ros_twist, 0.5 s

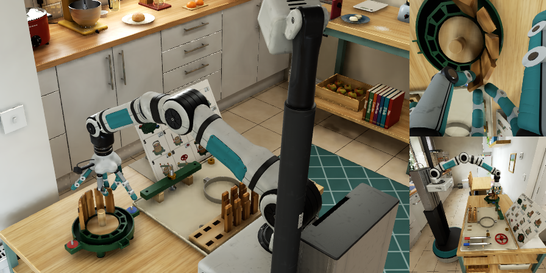R 758 47 158, 0 0 -100, 49 -87 0, 22, tips 0 -19 147, 108 -35 134, 12 16 146, -11 15 147, -109 -35 133. Base. Camera -493 864 1251, 60 -61 -52, -72 -70 0

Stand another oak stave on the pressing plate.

twist: {linear: {x: -0.104, y: -0.106, z: 0.148}, angular: {x: 0.01, y: 0.01, z: -0.70}}
gripper: {position: 0.022}
thumb: {thumb_x: 0.000, thumb_y: 0.000, thumb_z: 0.000}
index: {index_x: 0.005, index_y: -0.001, index_z: -0.005}
middle: {middle_x: -0.002, middle_y: -0.002, middle_z: 0.000}
ring: {ring_x: 0.000, ring_y: 0.000, ring_z: 0.000}
little: {little_x: -0.002, little_y: 0.000, little_z: 0.000}
cmd_vel: {linear: {x: 0.000, y: 0.000}, angular: {z: 0.000}}
